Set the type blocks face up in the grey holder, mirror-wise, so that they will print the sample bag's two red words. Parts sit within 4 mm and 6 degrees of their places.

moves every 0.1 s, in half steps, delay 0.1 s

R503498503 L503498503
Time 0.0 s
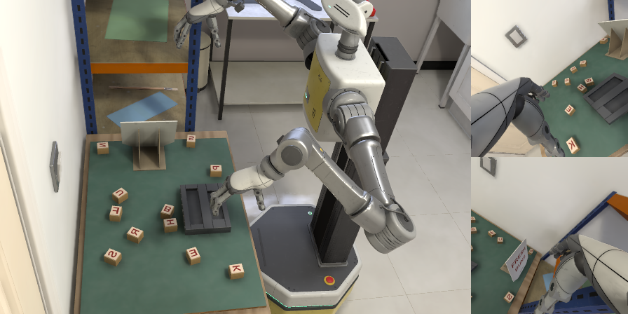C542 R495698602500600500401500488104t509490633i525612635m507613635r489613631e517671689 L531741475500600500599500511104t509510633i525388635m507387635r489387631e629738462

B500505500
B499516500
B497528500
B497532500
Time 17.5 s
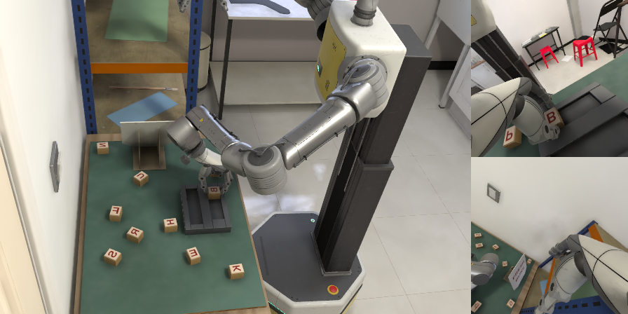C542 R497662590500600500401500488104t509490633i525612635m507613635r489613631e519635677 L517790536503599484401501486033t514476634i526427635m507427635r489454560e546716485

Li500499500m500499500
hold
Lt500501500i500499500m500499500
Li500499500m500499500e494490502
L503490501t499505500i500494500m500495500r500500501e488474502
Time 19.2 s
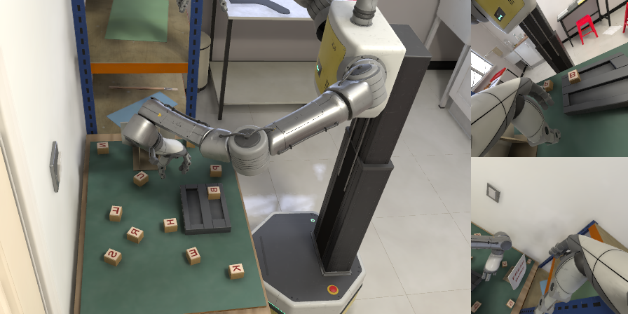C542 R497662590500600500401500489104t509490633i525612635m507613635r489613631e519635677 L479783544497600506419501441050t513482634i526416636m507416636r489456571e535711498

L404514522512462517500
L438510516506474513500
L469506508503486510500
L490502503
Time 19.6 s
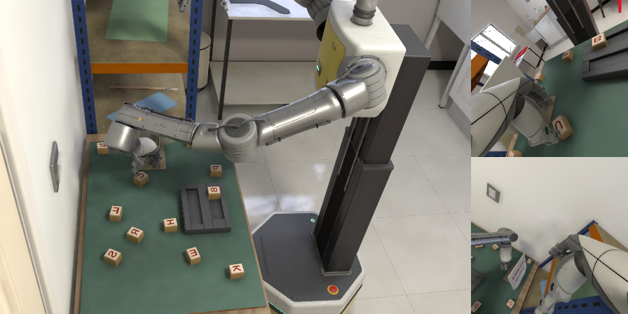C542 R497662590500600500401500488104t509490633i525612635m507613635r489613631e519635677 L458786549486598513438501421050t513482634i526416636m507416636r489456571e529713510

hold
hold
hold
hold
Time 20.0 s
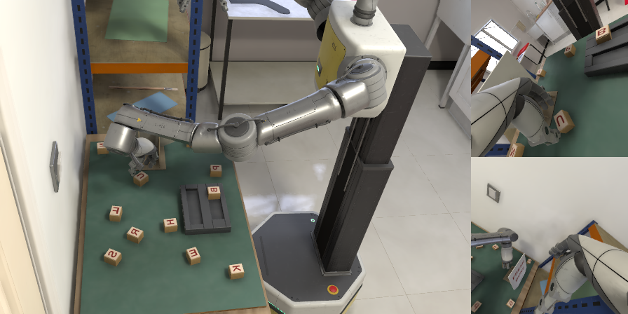C542 R497662590500600500401500488104t509490633i525612635m507613635r489613631e519635677 L456786549483598513440500420050t513482634i526416636m507416636r489456571e529713511

hold
L504498501
hold
L506498500
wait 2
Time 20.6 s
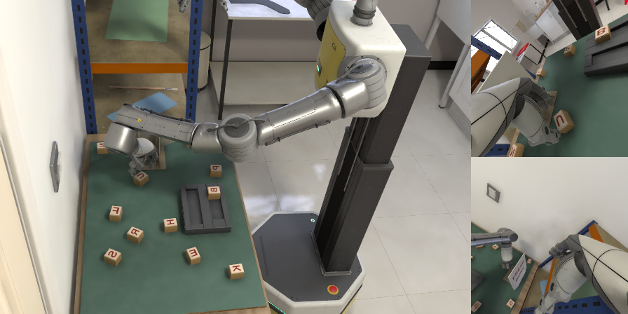C542 R497662590500600500401500488104t509490633i525612635m507613635r489613631e519635677 L456786549483598513440500420050t513482634i526416636m507416636r489456571e529713511

hold
L505510503
L505526503t500498500i500502500m500502500
L505534503t501495500i500505500m500505500
L503530501i500505500m500505500
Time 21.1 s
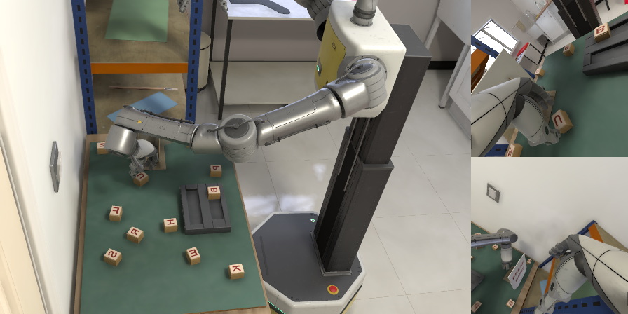C542 R497662590500600500401500488104t509490633i525612635m507613635r489613631e519635677 L457790549483598513440500420048t513482634i526417636m507417636r489456571e529716513

L503520501t501495500i500505500m500505500
L504508501t501496500i500505500m500506500
L505500503t501496500i500506500m500506500
L504496501t501496500i500506500m500506500
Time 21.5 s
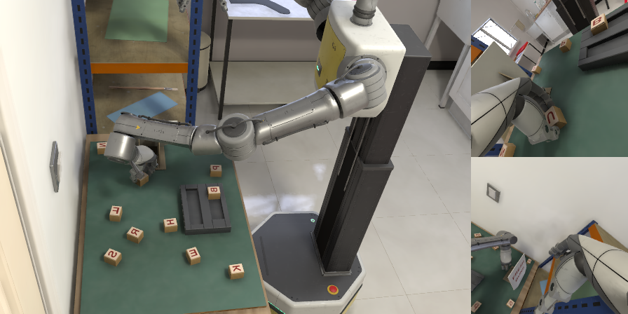C542 R497662590500600500401500488104t509490633i525612635m507613635r489613631e519635677 L456794549483598513440500420037t514477634i526423636m507423636r489456571e528717516

L504486501t500499500i500501500m500502500
L504470501t501493498i499502499m500503498
L506446500t501487497i499504498m499505497r500500497
L510430499t501484496i499506498m499507497e500468466
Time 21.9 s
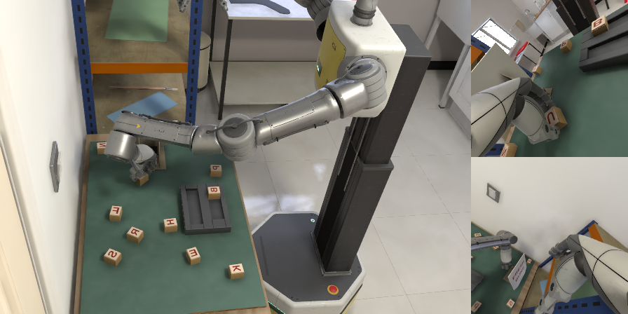C542 R497662590500600500401500488104t509490633i525612635m507613635r489613631e519635677 L456792549483598513440500420035t514477634i526425636m507425636r489456571e529716514

L525436494500506500500t501485497i499507499r500500497
L546452487498514501500t501486497r500500497
L580474474498526501500t501486497r500500497
L605490462497536503500t501486497r500500497e550494415
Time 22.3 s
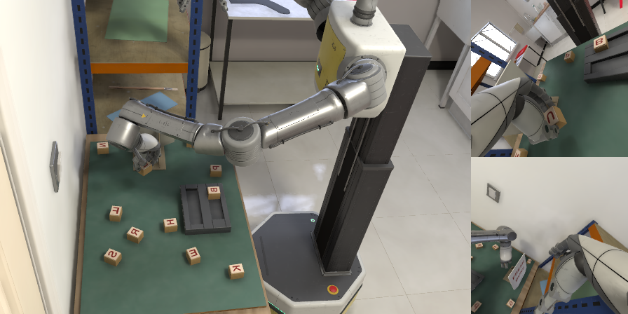C542 R497662590500600500401500488104t509490633i525612635m507613635r489613631e519635677 L461780548483598513437499423033t514475634i525425635m506425635r489456567e532711503

L624498454497542503500t501486497r500499497
L630500454497546503500t500486497r500499497
L633502456497546503500t500486497r500499497
L631504456497546503500t500486497e566488431
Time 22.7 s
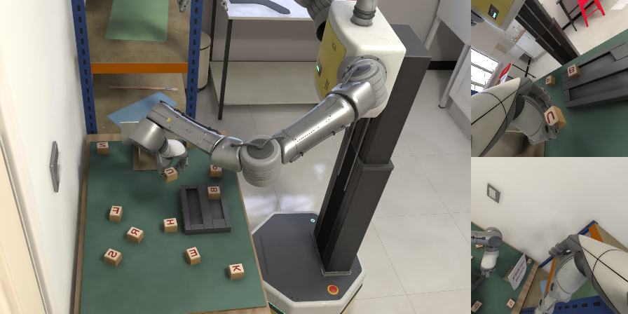C542 R497662590500600500401500488104t509490633i525612635m507613635r489613631e519635677 L484779540483598514418495443033t514475634i525425636m506425635r489455563e545709483

L625504458499544503500t500486497m500507498r500499498e561486441
L616504461499542503500t500486497e561486447
L595504468499534503500t500486497r500499499e549490461
L570502476498524501500t500486497
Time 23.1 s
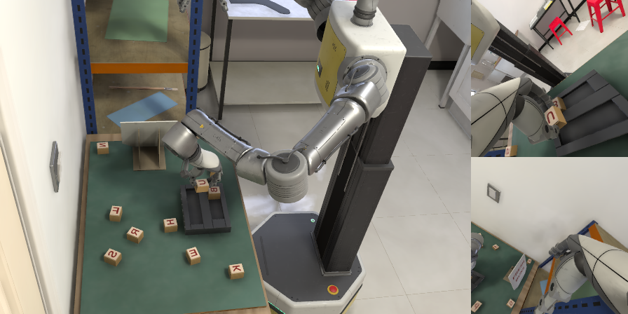C542 R497662590500600500401500488104t509490633i525612635m507613635r489613631e519635677 L509780531485597518405490471033t514475634i525425636m507425635r489454560e559706469

L540502487499514498500t500486497
L518502496t500486497
L506500500499502498500t500486497
L503500501t500486497
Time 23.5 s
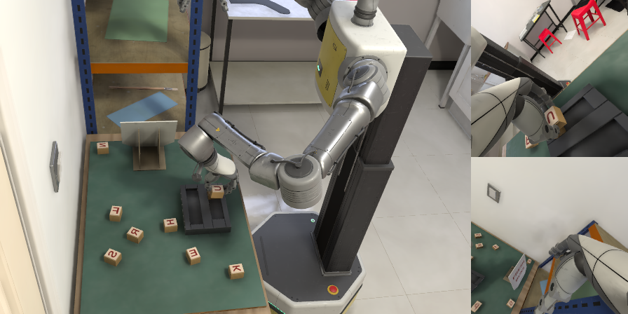C542 R497662590500600500401500488104t509490633i525612635m507613635r489613631e519635677 L519780527486597519402490482033t514475634i525425636m507425635r489454560e565705465

Lt500486497
Lt499486497
Lt499486497
Lt499486497
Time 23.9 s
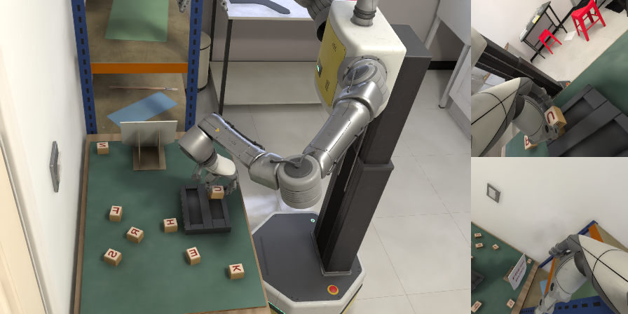C542 R497662590500600500401500488104t509490633i525612635m507613635r489613631e519635677 L519781527487597519402490482033t514475634i525425636m507425635r489454560e565705465

Lt499486497
Lt499486497
L501498504t499486497
L499498504t499486497
Lt499486497
Lt499486497
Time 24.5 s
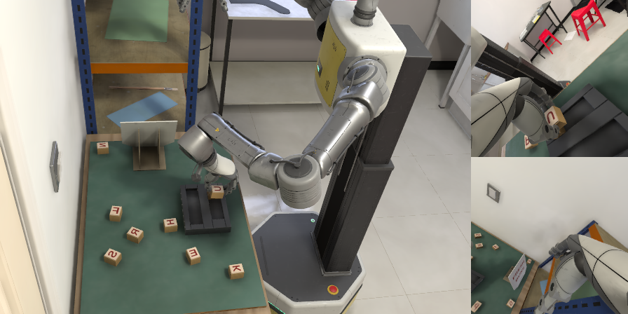C542 R497662590500600500401500488104t509490633i525612635m507613635r489613631e519635677 L519781527487597519402490482033t514475634i525425636m507425635r489454560e564705465

Lt499486497
Lt499486497
L501506502t499486497
L500522500499502503500t498486497
L500532500t498486497
L501530502t498486497
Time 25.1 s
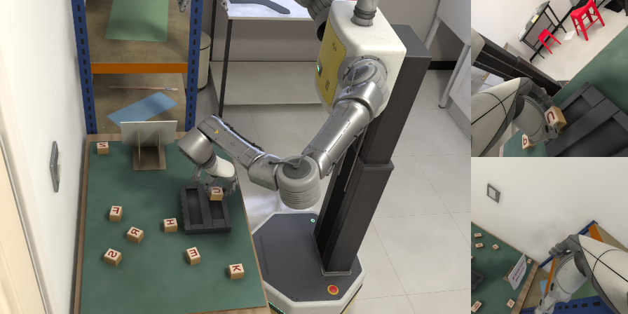C542 R497662590500600500401500488104t509490633i525612635m507613635r489613631e519635677 L518784527486597519402489483033t514475634i525425636m507425635r489454560e564706466

L501520504500500500500t498486497
L503510503501500497500t498486497
L503504503502500493500t498486497
L499504504502500487500t498486497
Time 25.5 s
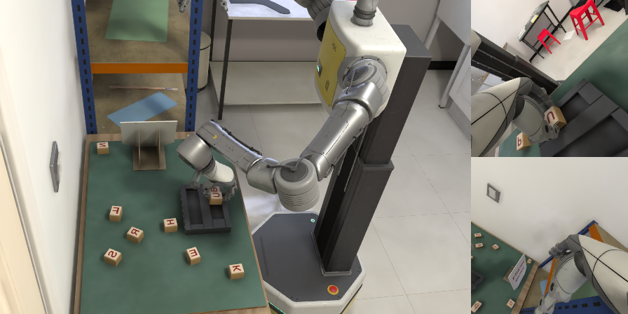C542 R497662590500600500401500488104t509490633i525612635m507613635r489613631e519635677 L518788527488597519402491483033t514475634i525425636m507426635r489454560e564709467

L495508506502500487500t498486497
L495510506501500489500t498486497
L497506505t498486497
Lt498486497
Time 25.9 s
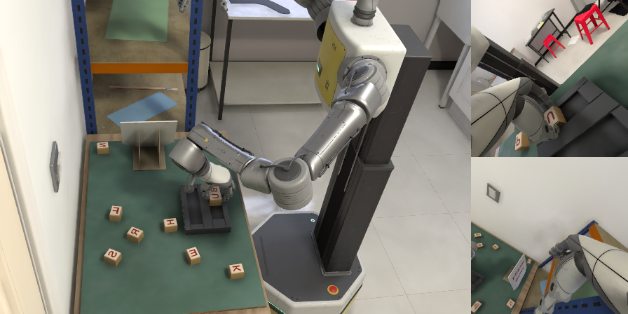C542 R497662590500600500401500488104t509490633i525612635m507613635r489613631e519635677 L518790528496598520401499483033t514475634i525426636m507426635r489454560e561712470

Lt498486497
Lt498486497
Lt497486497
Lt499493499i500503499m500503499
L501500504t500501500i500501500m500501500
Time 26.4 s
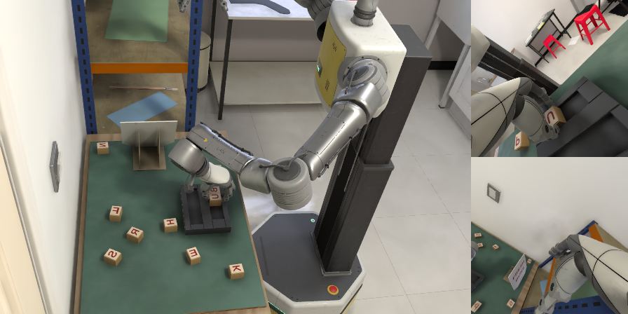C542 R497662590500600500401500488104t509490633i525612635m507613635r489613631e519635677 L518790528496598520401499483034t514475634i526426636m507426635r489454560e560712470

Li500499500m500499500
hold
L501498504t500501500i500499500m500499500
Li500499500m500499500
L503488501t499505500i500495500m500494500r500500501
L503476501t499506500i500492500m500492500r500502505
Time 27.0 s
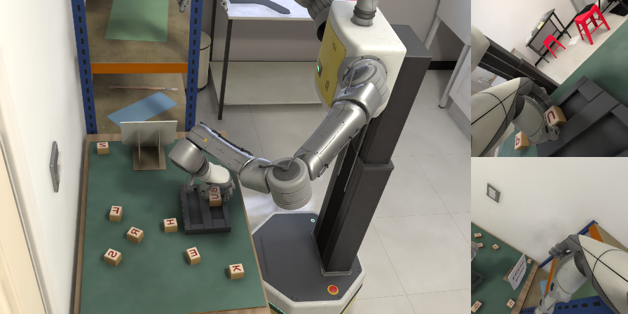C542 R497662590500600500401500488104t509490633i525612635m507613635r489613631e519635677 L517790528496598520401499483038t514478634i526424636m507423635r489454560e560712470

L503450501t499505500m500494500r500501506
L505418503t500501500i500497500r500501506e495454491
L521394508493500498500r500501506e498436486
L549384514484500495500
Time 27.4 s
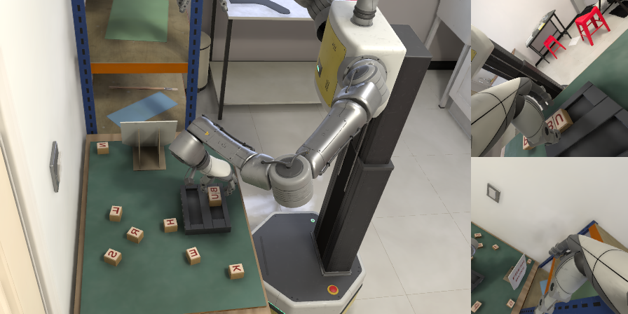C542 R497662590500600500401500488104t509490633i525612635m507613635r489613631e519635677 L518781528495598520401499483050t513483634i526416636m507417635r489455566e561707468

L569394518477500495500t500502500i500497500m500497500r500501503
L578410519475500493500t499506500i500494500m500494500
L566436515479500494500t499509500i500491500m500491500r500500501
L539462511486500496500t499508500i500492500m500492500
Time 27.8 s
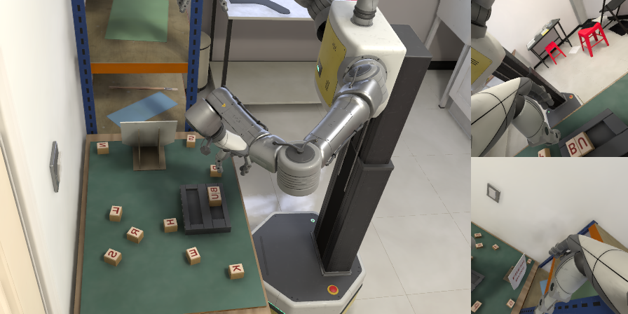C542 R497662590500600500401500488104t509490633i525612635m507613635r489613631e519635677 L532758531498600504401499483057t513486634i526412636m507412636r489457571e562691465

L516484505494500495500
hold
hold
hold
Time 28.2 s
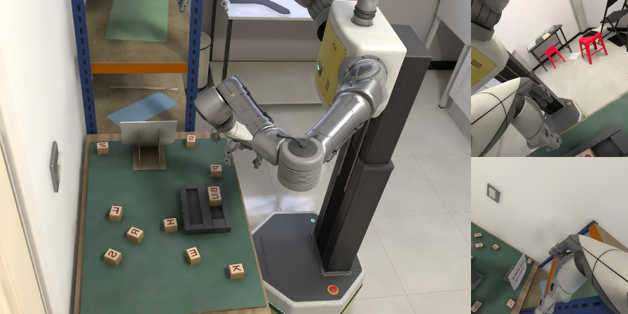C542 R497662590500600500401500488104t509490633i525612635m507613635r489613631e519635677 L535755531500600500401500483069t512492634i526406636m507406635r489456571e562690465

hold
hold
L496498499500494500500t500497500m500502500
L486498494500484500500t501494500i500504500m500505500
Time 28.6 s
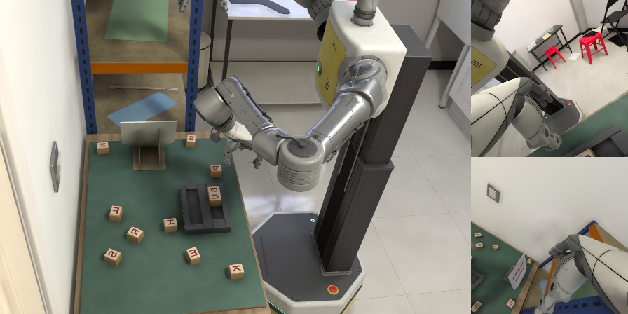C542 R497662590500600500401500488104t509490633i525612635m507613635r489613631e519635677 L535755531500600500401500483070t512492634i526406636m507406635r489456571e562690465

L464498480498464501500t501491500i500507500m500509500
L443498466498444501500t502489500i500510500m500510500
L425498457500426500500t501496500i500511500m500505500e521492487
L418500453501418502500t500497500i500505500m500505500e521488487
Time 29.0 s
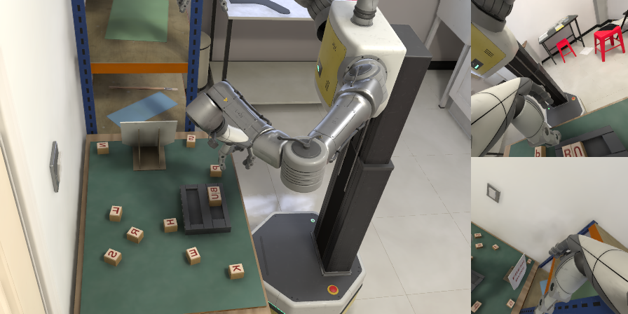C542 R497662590500600500401500488104t509490633i525612635m507613635r489613631e519635677 L526755526501600500411500455050t513482634i526414636m507416636r489456571e566689463

L413506452501416502500t500498500i500504500m500504500
L413518450499414503500
L413542450499414503500t500497499i500504499m500502499
L413568450499414503500t500499500i500501500
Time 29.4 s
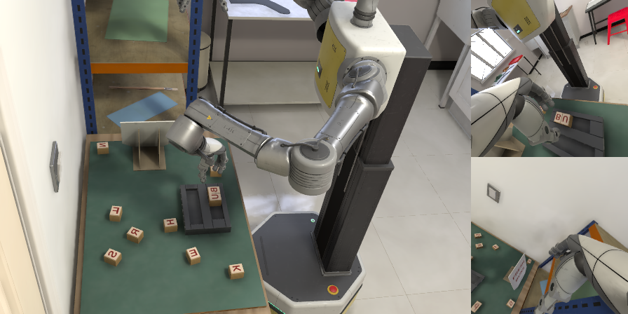C542 R497662590500600500401500488104t509490633i525612635m507613635r489613631e520635677 L510757517501600500446501416044t514480634i526419636m507420636r489456571e569689461

L413586452499416503500t500499500e497542505
L419594457499422503500i500499500e492540509
L436592464499436503500m500500501
L454582473499452504500
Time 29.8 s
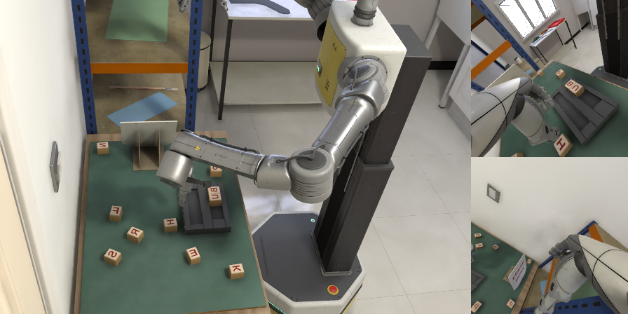C542 R497662590500600500401500488104t509490633i525612635m507613635r489613631e519635677 L492773506502600500502500400041t514478634i526420636m507421635r489456571e568696461

L472554486499470504500
L491530497499486503500
L499512503
L501504504499500503500
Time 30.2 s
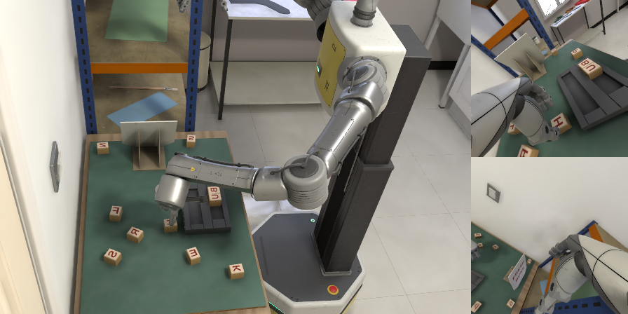C542 R497662590500600500401500488104t509490633i525612635m507613635r489613631e519635677 L485786502501600500526500403041t514478634i526420635m507421636r489456571e568703463

hold
hold
L503512503
L503528503t500499500i500501500m500502500
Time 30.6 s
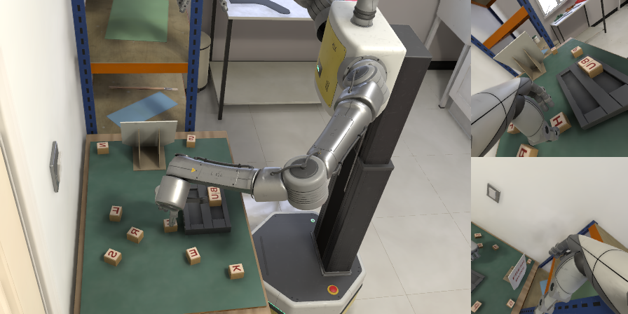C542 R497662590500600500401500488104t509490633i525612635m507613635r489613631e519635677 L484787502500600500526500403041t514478634i526420635m507421636r489456571e568704463

L503534503t501496500i500505500m500506500
L503530501
L503520501t501496500i500505500m500506500
L503510501t501496500i500505500m500506500
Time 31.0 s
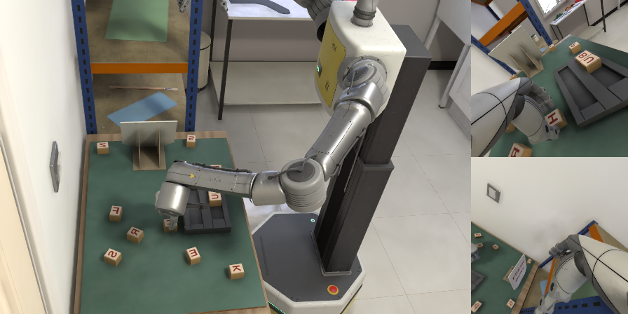C542 R497662590500600500401500488104t509490633i525612635m507613635r489613631e519635677 L485793502500600500526500403034t514475634i526424635m507425636r489456571e567707464

L501502502i500505500m500506500
L501496504t501496500i500505500m500503499
L503482503t500501500i500505500m500500499
L503464501t500497500i500501500m500503499
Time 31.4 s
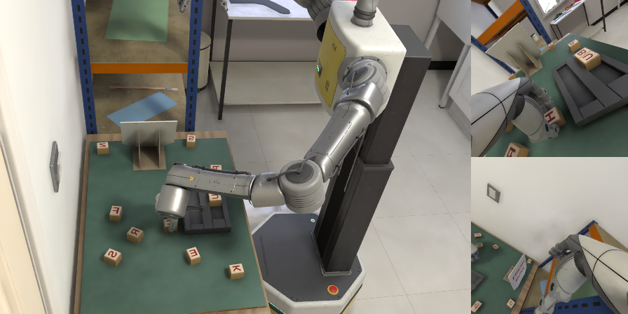C542 R497662590500600500401500488104t509490633i525612635m507613635r489613631e519635677 L485794502500600500526500403027t515473634i526430636m507430636r489456571e567708464

L505440503t501491498i499502499m500506498r500500498e501462491
L513426506499500503500t501485497i499504499m499508498r500500497
L542436512498504507500t501484496i499506498r500500497
L574462521497510509500t501484496i499507498m499509497r500500497
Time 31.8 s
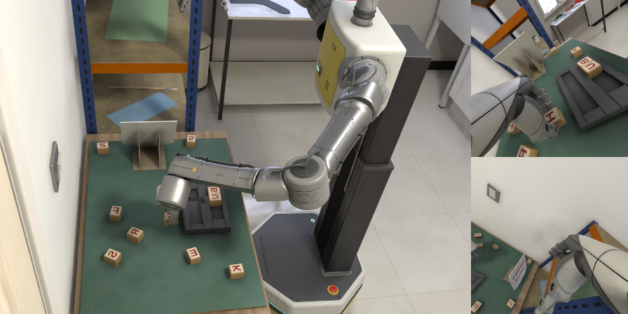C542 R497662590500600500401500488104t509490633i525612635m507613635r489613631e519635677 L486782503498600499526500403026t515472634i526430636m507431636r489456569e572699460

L590486524497512511500t501485496r500500497
L586500525499510511500t501485497i499507498r500500497
L560506519501506508500t501485496r500500497
L530506509501504504500t501485496r500499497
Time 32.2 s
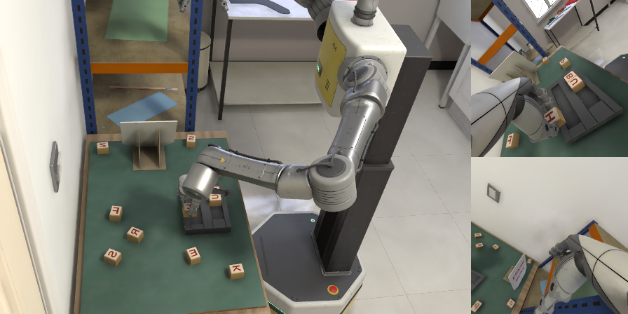C542 R497662590500600500401500488104t509490633i525612635m507613635r489613631e519635677 L501780507491600498519499402025t515472634i526430635m506431636r489456566e582694455

L509504503t501485496r500499497
Lt501485496r500499497
L501500504t501485496r500499498
Lt501485496
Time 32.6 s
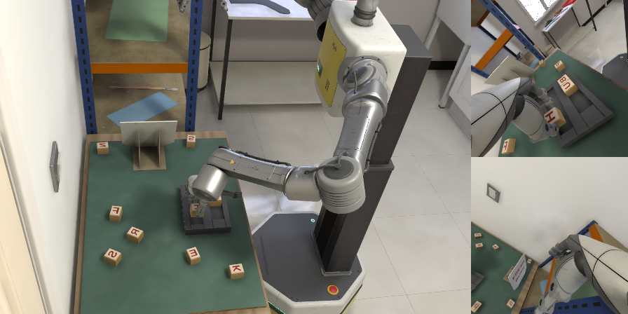C542 R497662590500600500401500488104t509490633i525612635m507613635r489613631e519635677 L504781508489599498518500402025t515472634i526431635m506431636r489455562e585694454

Lt501485496r500498499
Lt501485496m500509497
L501500502t500485497
L501512502497504499500t500485497
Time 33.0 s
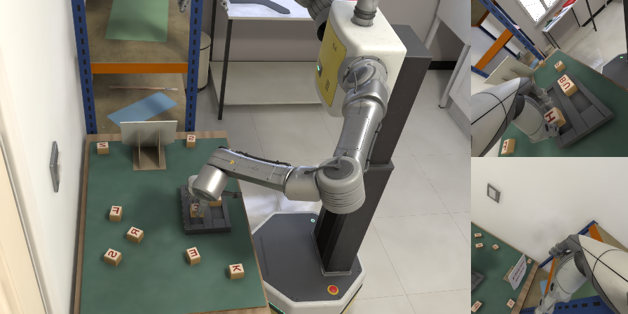C542 R497662590500600500401500488104t509490633i525612635m507613635r489613631e519635677 L505781508489599499518500402025t515472634i526431635m506431636r489453560e585694454

L503526501497506499500t500485496e482516508
L503530501t500484496e483516507
L503526501t500485496
L505516503t500485496
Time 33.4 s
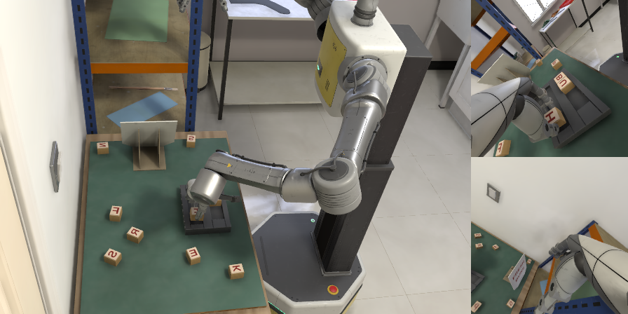C542 R497662590500600500401500488104t509490633i525612635m507613635r489613631e519635677 L504786507490599498515499401025t515472634i526431635m507431636r489453560e583696455

L506506500501500496500t500485496
L502502499501500489500t500485496
L497506499501500485500t500485496
L496508499502500487500t500485496
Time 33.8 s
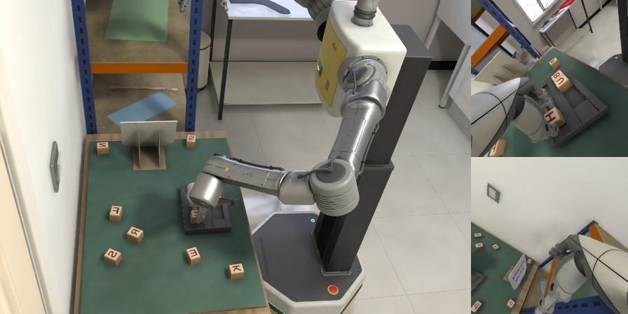C542 R497662590500600500401500488104t509490633i525612635m507613635r489613631e519635677 L505789507495600499515499401025t515473634i526431635m507431636r489453560e580699456

L497508499501500491500t500485496
Lt500485496
Lt500485496
Lt500485496
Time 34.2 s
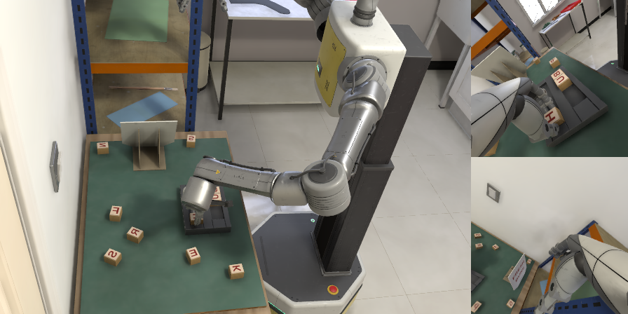C542 R497662590500600500401500488104t509490633i525612635m507613635r489613631e519635677 L504790507500600500515500401025t515472634i526431635m507431636r489453560e579700457

L503498501t500485496
Lt500489498i499505499m500507498
L502500499t500496499i500502499m500502499
Lt500501500i500499500m500499500
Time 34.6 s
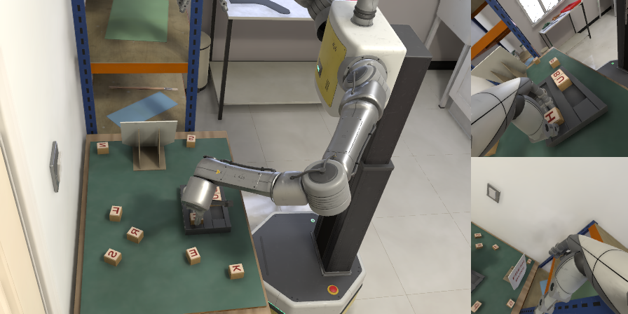C542 R497662590500600500401500488104t509490633i525612635m507613635r489613631e519635677 L504790507500600500515500401025t515472634i525431635m507431636r489453560e579700457

hold
Lt500501500i500499500
Lt500501500m500499500
L503496501t499503500i500498500m500498500
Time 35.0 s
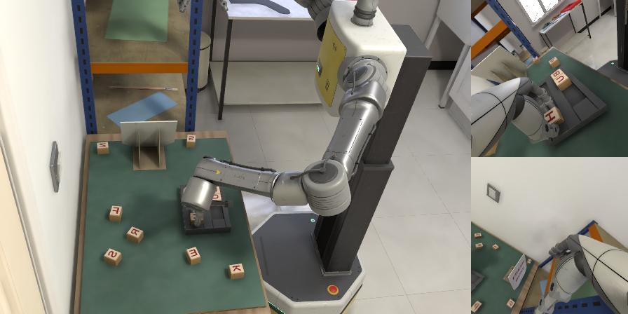C542 R497662590500600500401500488104t509490633i525612635m507613635r489613631e519635677 L504791506500600500515500401029t515474634i526428636m507429636r489453560e579701457

L503486501t499506500i500492500m500492499r500501503
L503474503i500491500m500489499r500503506
L501460504t500502500i500494500m500493499r500503507
L501454508i500499500m500498500r500502507
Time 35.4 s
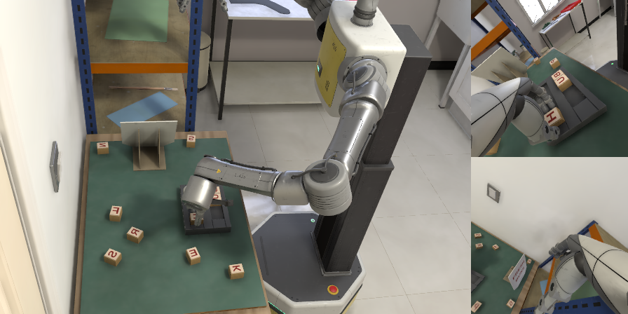C542 R497662590500600500401500488104t509490633i525612635m507613635r489613631e519635677 L504788506500600499515499401041t514478634i526422636m507422635r489454563e579699457

L498462528501502502500r500501505
L497478551499504503500t500501500i500499500m500499500
L494492588499504504500t499504500i500496500m500497500r500500502e467506515
L491498616500506506500e451514524
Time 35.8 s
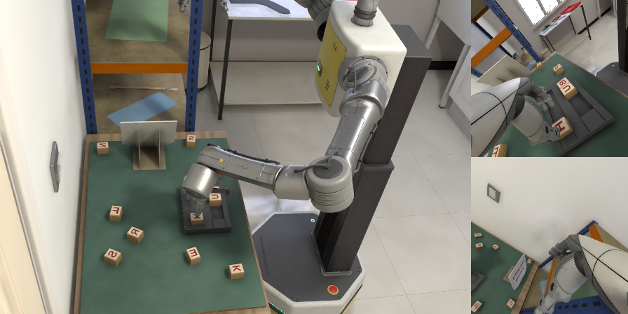C542 R497662590500600500401500488104t509490633i525612635m507613635r489613631e519635677 L504781511499600499514499401043t514479634i526420636m507419635r489457570e579696456

L488498634499506509500e441520531
L488498640499506511500t500501500e438528537
L490498640501506510500e437532541
L492498639501506510500
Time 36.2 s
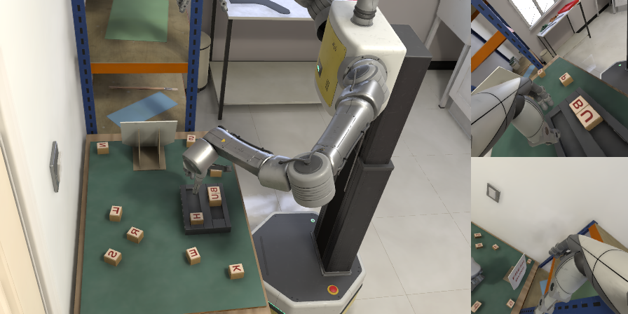C542 R497662590500600500401500489104t509490633i525612635m507613635r489613631e519635677 L501782536494600498510499400049t513482634i526416636m507417635r489457571e568700462

L490500640499508511500
L490502640501508510500
L489508642501506510500
L488512640501506510500
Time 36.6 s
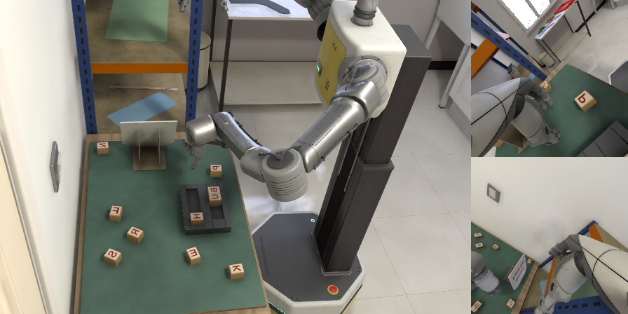C542 R497662590500600500401500488104t509490633i525612635m507613635r489613631e519635677 L498782565488599499504499400050t513482634i526416636m507417635r489457571e554708473

L489514636501506510500
L490514627501506508500
L492514601501504508500
L496512575500504506500
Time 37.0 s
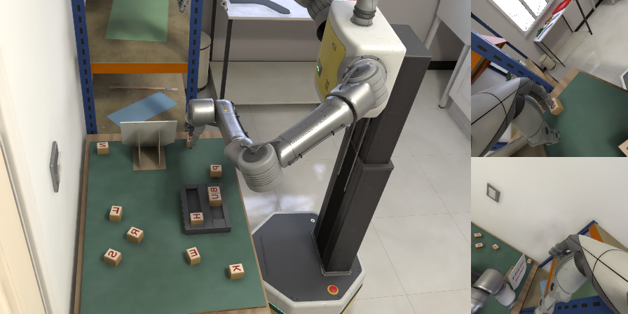C542 R497662590500600500401500488104t509490633i525612635m507613635r489613631e519635677 L495784592482598500500500400050t513482634i526416636m507417635r489457571e542719491

L498508540
L501504516
L501502502
hold
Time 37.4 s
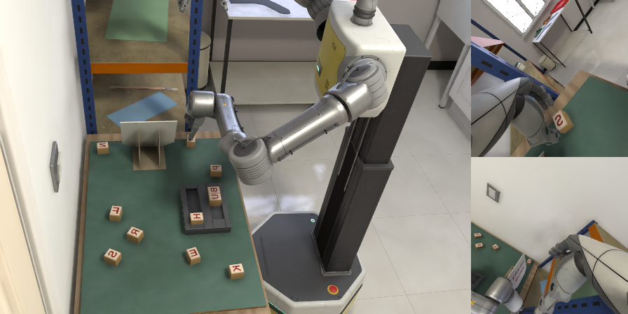C542 R497662590500600500401500488104t509490633i525612635m507613635r489613631e519635677 L494787603480598500498499400050t513482634i526416636m507417635r489457571e539723500

L501500502501500502500
hold
L503498501
hold
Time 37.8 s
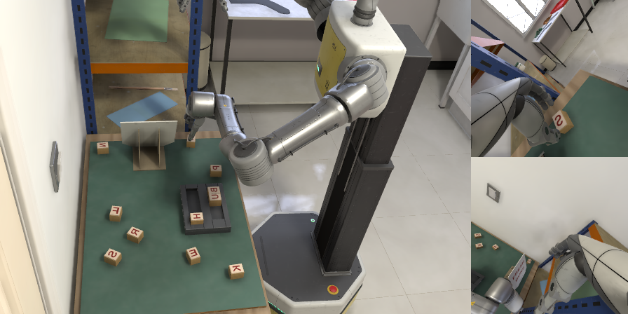C542 R497662590500600500401500488104t509490633i525612635m507613635r489613631e519635677 L494787603479598500498500400050t513482634i526416636m507417635r489457571e539724500

hold
hold
L504500499
L503500497
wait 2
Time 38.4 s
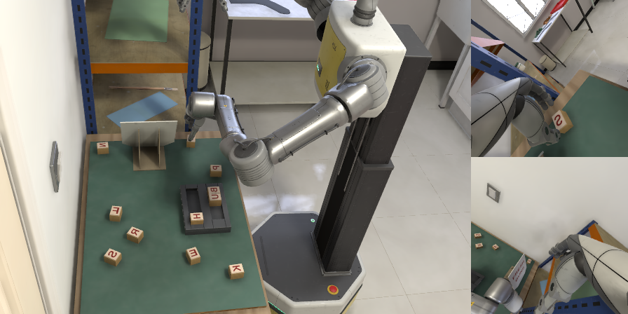C542 R497662590500600500401500488104t509490633i525612635m507613635r489613631e519635677 L494787603479598500498500400050t513482634i526416636m507417635r489457571e539724499

hold
L503510501500498500500
L501524502500496500500t500498500i500502500m500502500
L503534501t501495500i500505500m500505500
L503532501t501495500i500505500
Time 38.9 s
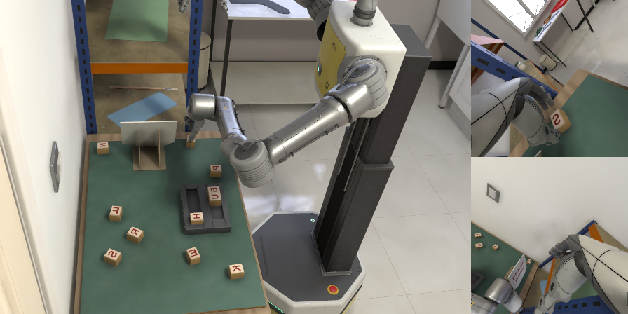C542 R497662590500600500401500488104t509490633i525612635m507613635r489613631e519635677 L494789602479598500500500400049t513482634i526417636m507417635r489457571e540726500

L502522499t501495500i500505500m500505500
L502510499t501496500i500505500m500505500
Lt501496500i500505500m500505500
Lt500499500i500506500m500505500
